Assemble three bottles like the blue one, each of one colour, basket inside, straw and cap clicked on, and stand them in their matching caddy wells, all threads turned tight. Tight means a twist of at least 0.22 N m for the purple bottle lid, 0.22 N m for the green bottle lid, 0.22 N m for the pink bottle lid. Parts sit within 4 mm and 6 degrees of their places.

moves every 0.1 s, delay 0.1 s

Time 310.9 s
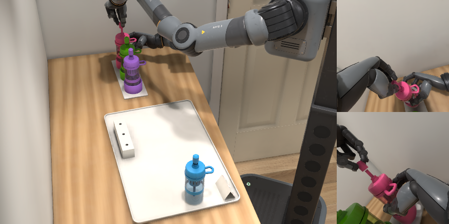C539 R454772686422525443441500581050t517512624i526578625m506578624r486543557e590743673 L451739683511599507551500414010t516468623i525441624m506442624r486457556e516705592

Ri501487498m499484495 L500505500t501489497m500507497
Ri501487498m499484495 L501507500
Ri501487498m499484495 L500499500t501488497i500505499
Ri501487498m499484495
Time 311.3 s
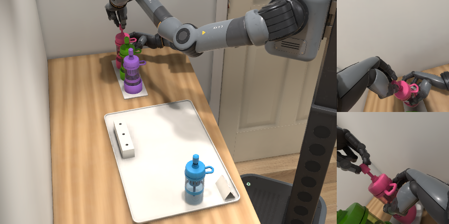C539 R455772686422525443441500581050t517512624i526578625m506578624r486543557e590743673 L452741682511599506551500414010t516468623i525441624m506442625r486457556e517706593

Ri501487498m499484496
Ri501487498m499484496 Li500505498
Ri501487498m499484496
Ri501487498m499484495
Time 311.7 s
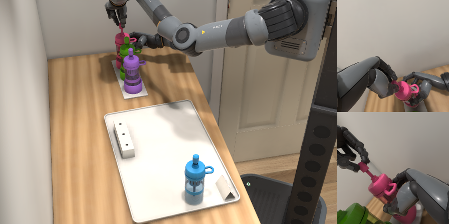C539 R455772686422525443441500581050t517512624i526578625m506578625r486543557e590743673 L451740683511599507551500414010t516468623i525442625m506442625r486457556e517705593

Ri501487498m499484495 L501500500t500492498i500503499m500506497
Ri501487498m499484495 L502499500500500501500
Ri501487498m499484495 L502500500500500502500
Ri501487498m499484495 L501502500
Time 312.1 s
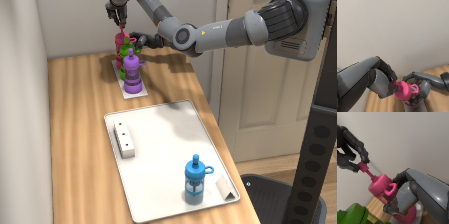C539 R454772686422525443441500581050t517512624i526578625m506578624r486543557e590743673 L452740683510599507551501414010t516468623i525442624m506442624r486457556e517706592

Ri501487498m499484496 L500505499
Ri501487498m499484496 L500506500
Ri501487498m499484495 L500506500
Ri501487498m499484495 L500505500t501490497
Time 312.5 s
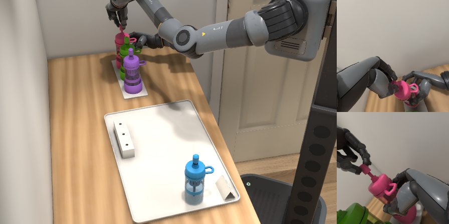C539 R454772686422525443441500581050t517512624i526578625m506578624r486543557e590743673 L452741683509599507551501414010t516468623i525442624m506442624r486457556e517707592

Ri501487498m499484495 L500505500
Ri501487498m499484495 L500504500
Ri501487498m499484495 Li500504499
Ri501487498m499484495 Lt501490497m500507497
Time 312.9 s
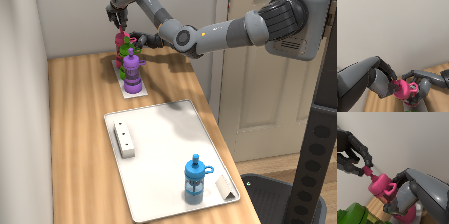C539 R455772686422525443441500581050t517512624i526578625m506578624r486543557e590743673 L452743683509599507551501414010t516468623i525441624m506442624r486457556e517707592

Ri501487498m499484495 L500500500t501488496i500505498
Ri501487498m499484495
Rt502531494i501487498m499484496
Ri501487498m499484496 Lt501488497
Ri501487498m499484495
Ri501487498m499484495
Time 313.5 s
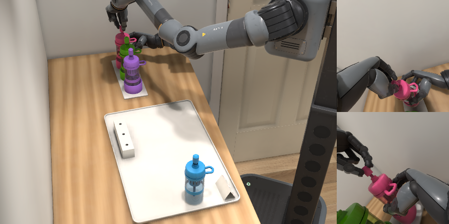C539 R455772686422525443441500581050t517512624i526578625m506578624r486543557e590743673 L452743683509599507551501414009t516468623i525442624m506442624r486457556e517707592

Ri501487498m499484495 Lt501485495i500506498m500509496
Ri501487498m499484495 L500503500t502482494i499508498m500510496
Ri501487498m499484495 L500505500
Ri501487498m499484495 L500506500t502482494m500511495
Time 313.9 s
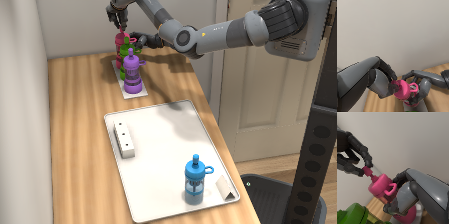C539 R455772686422525443441500581050t517512624i526578625m506578624r486543557e590743673 L452743683509599507551501414009t516467623i525442624m506442624r486457556e517707592

Ri501487498m499484495 L500508500
Ri501487498m499484495 L500510500
Ri501486498m499484495 L500511500
Ri501486498m499483496
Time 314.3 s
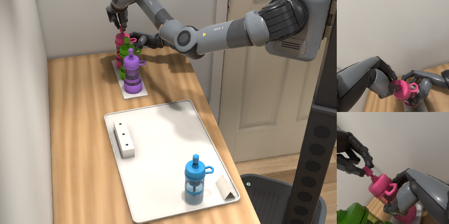C539 R455772686422525443441500581050t517512624i526578625m506578624r486543557e590743673 L452744683509599507551502414009t517468623i524442625m506443624r486457556e518708592

Ri501486498m499483496
Ri501486498m499483495
Ri501486498m499483495
Ri501486498m499483495 Lt501484495i500506498m500508497
Ri501486498m499483495 L499507500t500488497i500504499m500506498
Ri501486498m499483495 L499505500t500491498i500503499m500505498
Ri501486498m499483495 L499503500t500493498i500502499m500504498
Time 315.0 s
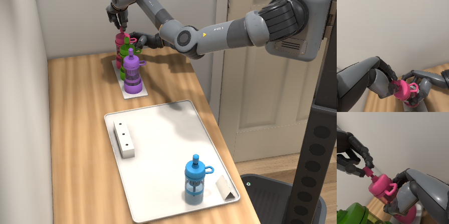C539 R455772686422525443441500581050t517512624i526578625m506578625r486543557e590743673 L452744683509599507551502414009t517468623i524442625m506443624r486457556e518708592

Ri501486498m499483495 L500500500t500493498i500501499
Ri501486498m499483495 L500498500t500494499m500503499
Ri501486498m499484495 L500497500i500501500r500500501
Ri501487498m499484495 L500497500t500495499r500501502
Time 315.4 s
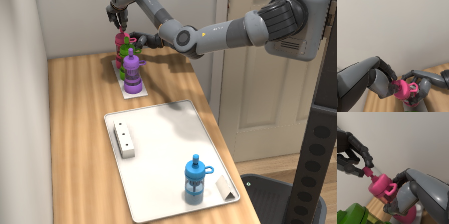C539 R454772686422525443441500581050t517512624i526578625m506578625r486543557e590743673 L452743683509599506551501414011t516469624i525441624m506442625r486457556e517708592

Ri501486498m499484495 L500498500501500500500
Rt503530493i501486498m499484495 Lr500501502
Ri501486498m499484495
Rt502520497i501491499m499489497 Lt500497499i500501499m500502499
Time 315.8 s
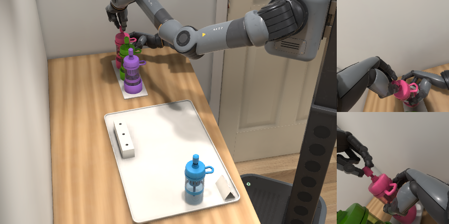C539 R454772686422525443441500581050t517512624i526578625m506578624r486543557e590743673 L452743683510599507551501414011t516469624i525441625m506442625r487458559e517708592

Rt500505500i500498500m500497500 Lt500499500i500501500m500501500r500500499
Rt499499500i500501500m500501500 Lt500501500i500499500m500499500
Rt499499500i500502500m500502500 Lt500502500i500498500m500498500
Rt500499500i500502500m500502500 Lt500502500i500498500m500498500
Rt500498500i500503500m500502500 Lt500502500i500497500m500497500
